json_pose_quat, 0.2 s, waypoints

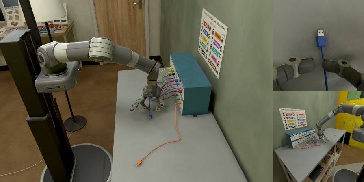R 601 -71 29, -7 -20 -98, -97 24 2, 11, tips 0 -18 158, 30 122 159, 0 16 160, -30 122 160. Base. Camera 477 -1133 893, 3 83 -55, 100 -7 -5
{"arm": {"position": [0.601, -0.071, 0.029], "rotation": [0.088, 0.613, -0.783, 0.057], "gripper": 0.011, "thumb": [0.000, -0.018, 0.158], "index": [0.030, 0.122, 0.159], "middle": [0.000, 0.016, 0.160], "ring": [-0.030, 0.122, 0.160]}, "base": [0.000, 0.000, 0.000]}

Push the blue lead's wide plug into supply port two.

{"arm": {"position": [0.595, -0.078, 0.029], "rotation": [0.046, 0.643, -0.764, 0.029], "gripper": 0.006, "thumb": [0.000, -0.016, 0.156], "index": [0.030, 0.123, 0.158], "middle": [0.000, 0.011, 0.157], "ring": [-0.030, 0.123, 0.158]}}
